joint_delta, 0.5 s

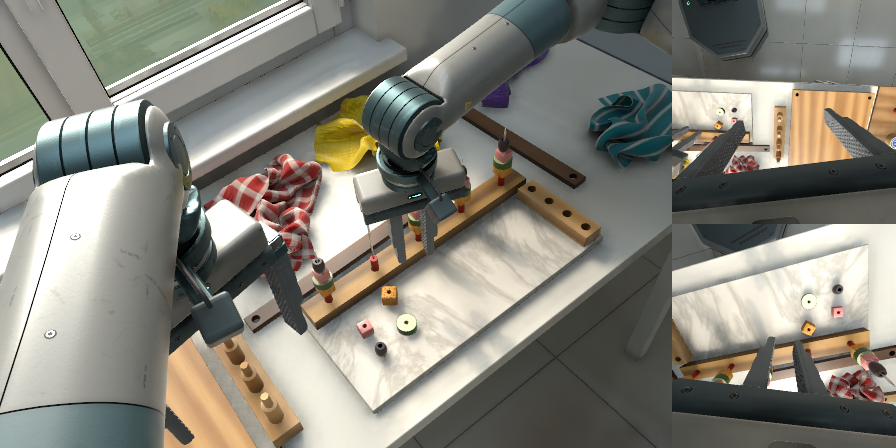R joints 102 10 -95 95 -82 89 -64, 576 36 105, 6 -6 -100, 53 85 -2, 29. L joints -22 136 35 105 132 -83 36, 507 349 301, 0 0 -100, 0 100 0, 128. Torso joints 574. Camera 219 409 780, 54 -38 -76, -70 -69 -15

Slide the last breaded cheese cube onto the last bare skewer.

R484414451426466481678500 L500500500502500502501500 T501
